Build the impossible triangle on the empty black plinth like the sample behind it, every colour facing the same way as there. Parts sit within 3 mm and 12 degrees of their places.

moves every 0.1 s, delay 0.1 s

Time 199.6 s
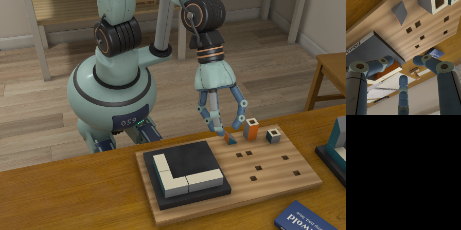C539 R532636408520587455573456447043t500470647i525514646m475515646e469543496

R537502518500455521500
R537503518501455520500
R537505518501455519500
R537508518502454519500
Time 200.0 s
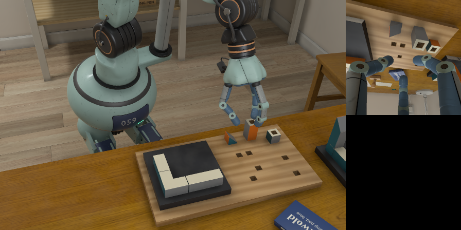C539 R549637416517593468598485509043t500470647i525514646m475515646e477546489

R534511516503457518500
R526515512504467513500
R517516508503478508500
R508510504502489504500
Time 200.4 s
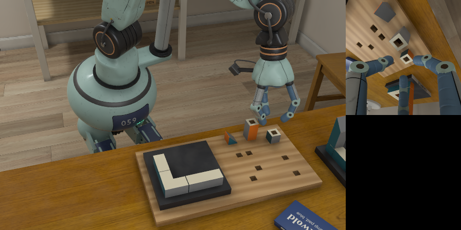C539 R563642424508598480575507565043t500470647i525514646m475515646e489553482

hold
hold
R500499500500500500500
R500500500
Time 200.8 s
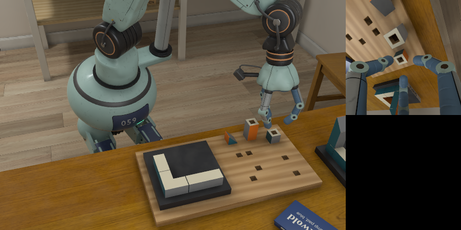C539 R565645425507598483568508573043t500470647i525514646m475515646e492554481

R500502499
R499509499500501501500
R499517499500502501500
R499521500500501501500
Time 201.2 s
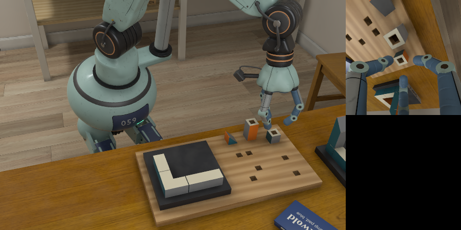C539 R565647425505598483569509572043t500470647i525514646m475515646e493555480

R500520500
R500512500
hold
hold
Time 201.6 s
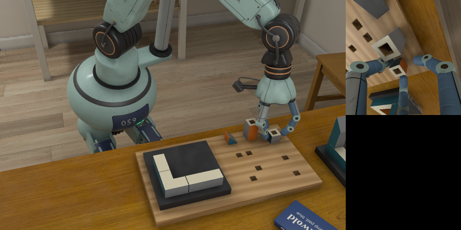C539 R565654425505598483569509572043t500470647i525514646m475515646e495557479

Rt500506500i495497500m504497500
Rt500503500i498499500m501499500
Rt500505498i494497498m506496498
Rt500505500i496498500m504498500
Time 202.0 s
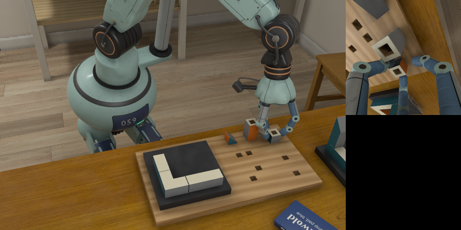C539 R565654425505598483569509572037t500474647i523513647m477513646e495557479

Rt500504500
Ri498499501m502499501
Rt500499500i496498500m500500501
Rt500501499i498499499m502499499
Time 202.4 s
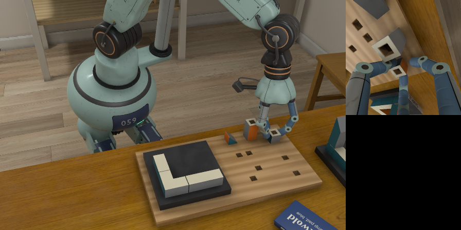C539 R565654425505598483569509572029t500478646i519511647m480512647e495557479

Rt500505498i494497497m506496497
Rt500508498i493496497m509495496
Rm507495497
hold
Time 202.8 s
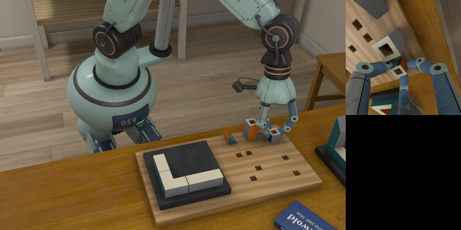C539 R565654425505598483569509572022t500479646i513508644m482512646e495557479

Rm505493497
hold
hold
R500492500
R499483499
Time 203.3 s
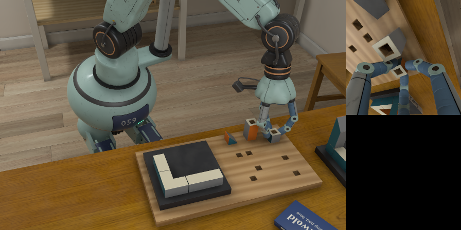C539 R564653425505598483569509572020t500480646i511506643m482512646e495557479

R494470498
R486462496
R473463492
R461470489
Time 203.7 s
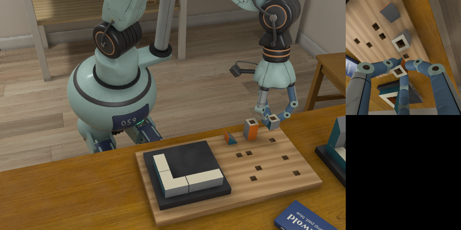C539 R560640423505598483569509572020t500480646i511506643m482512646e490553481

R453479487
R449485486
R448490486
R448494486
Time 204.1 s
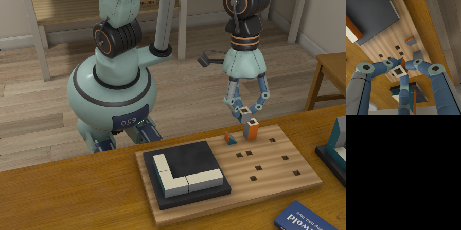C539 R539631417506598483569509572020t500480646i511506643m482512646e478547487

R448496485
R448498485
R448500486m504493498
R447502486
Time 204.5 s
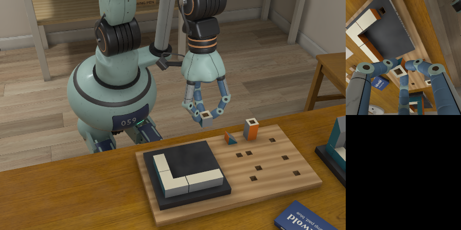C539 R516630411506598483569508572020t500480646i511506643m482512646e471544493

R449508486
R453514486
R466521490
R480525494
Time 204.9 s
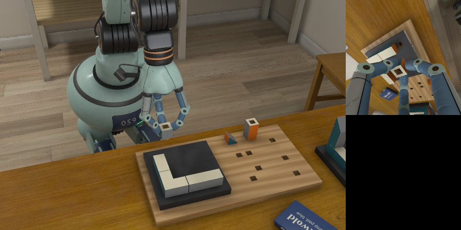C539 R495634404506598483569508572020t500480646i511506643m482512646e469544495

R491517498
hold
R500500500
hold
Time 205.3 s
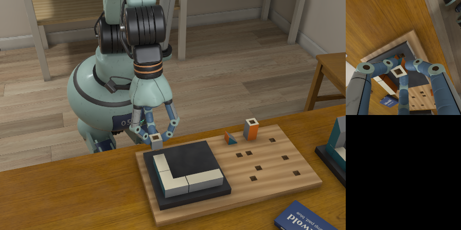C539 R491640404506598483569509572020t500480646i511506643m482512646e470544492

hold
hold
R501504500501500501500
R502509499503500502500
R502511499
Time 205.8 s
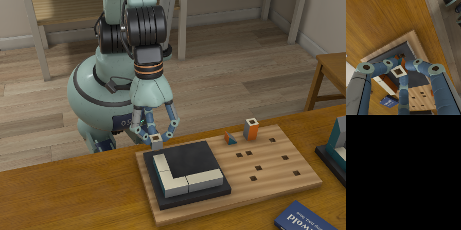C539 R492641403505598483569509572020t500480646i511506643m482512646e470545492

R501510499
R500508499
R500506498
R500505498
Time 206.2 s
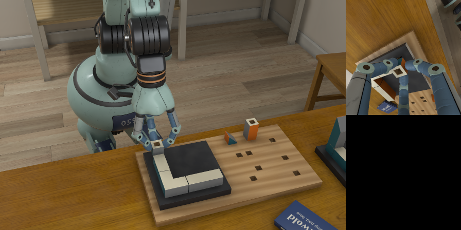C539 R492645403504599485569508572020t500480646i511506643m482512646e471546488

R500504499
R500504500
R500505500
R500507500
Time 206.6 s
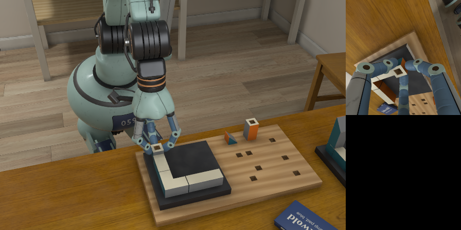C539 R492647402504599485569508572020t500480646i511506643m482512646e471546487

R500507500
hold
hold
R500501500
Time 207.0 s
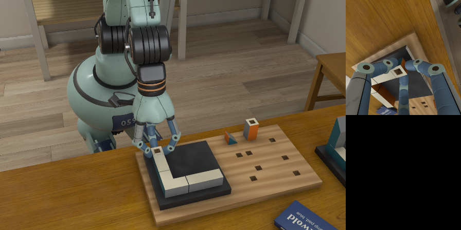C539 R492649402504599485569508572020t500480646i511506643m481512646e472546486

hold
Rt500504498m504494498
R500500500t500501499m501498499
Rt500499500i501501500m499501500
R500500500t500497500i503502500m497502500
Rt500495500i505503500m495502500
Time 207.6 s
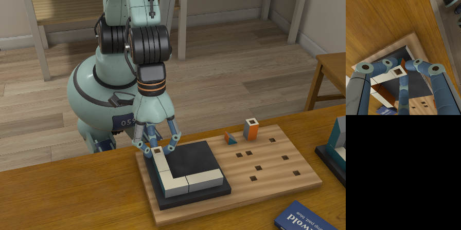C539 R492649402504599485569508572022t500479646i511506643m481513646e472546486

R500499500t500492500i510506502m493503500
R500497500t500494500i511506502m496501500
R501489500i509505502
R504480502498499499500i506503502
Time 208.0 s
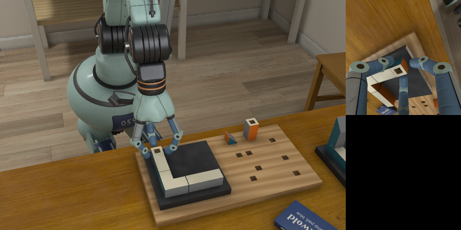C539 R492648403504599485569508572038t500471646i521512645m475515646e471546486

R519476508494495496500
R535476514492491492500i502501501
R546481517494488489500
R551488518497485486500
